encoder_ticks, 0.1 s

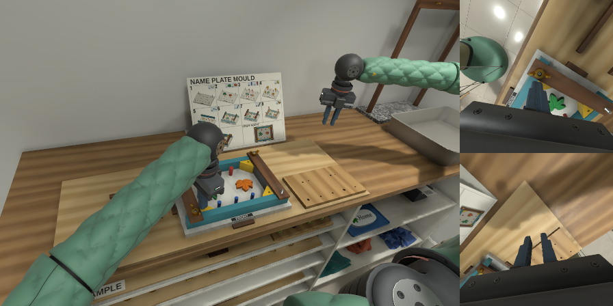R joints 111 43 -98 113 -73 90 -83, 683 -125 181, 0 0 -100, -47 -88 0, 19. L joints 102 87 -90 137 99 -97 -21, 483 426 103, 0 0 -100, 95 32 0, 0. Torso joints 481. Camera 26 570 647, 73 -33 -60, -35 -93 9
3316,2534,935,3334,1215,3070,1108,19,3210,3041,1021,3606,3175,940,1811,0,481

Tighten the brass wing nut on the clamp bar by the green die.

3317,2534,935,3334,1215,3070,1108,19,3210,3042,1021,3610,3171,937,1819,1,481
